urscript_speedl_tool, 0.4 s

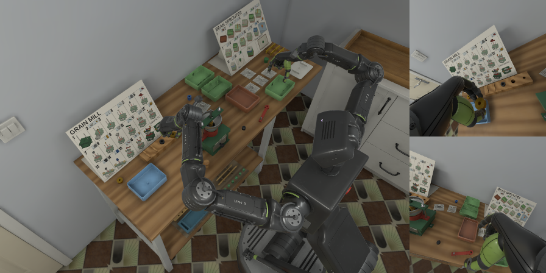R 317 967 1044, -20 97 -17, -62 1 79, 53, tips 15 0 125, 15 92 125, 7 44 74, -10 40 66, -21 39 60. L -148 1034 759, 0 100 -1, 91 0 -41, 19, tips 15 -29 124, 24 -64 125, 6 -62 125, -10 -43 55, -22 -42 51. Base. Camera 1287, -1 81 59, 100 1 0

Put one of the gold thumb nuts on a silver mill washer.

speedl(in_tool([-0.001, 0.000, 0.000, 0.00, 0.00, 0.00]), a=5) # right
rq_move(115) # right
set_thumb([0.000, 0.000, 0.000]) # right
set_index([0.000, 0.000, 0.000]) # right
set_middle([0.000, 0.000, 0.000]) # right
set_ring([0.000, 0.000, 0.000]) # right
set_little([0.000, 0.000, 0.000]) # right
speedl(in_tool([0.211, 0.103, 0.018, 0.00, 0.00, -0.05]), a=5) # left
rq_move(242) # left
set_thumb([0.000, 0.000, 0.000]) # left
set_index([0.000, 0.000, 0.000]) # left
set_middle([0.000, 0.000, 0.000]) # left
set_ring([0.000, 0.000, 0.000]) # left
set_little([0.000, 0.000, 0.000]) # left
set_base([0.000, 0.000, 0.000])
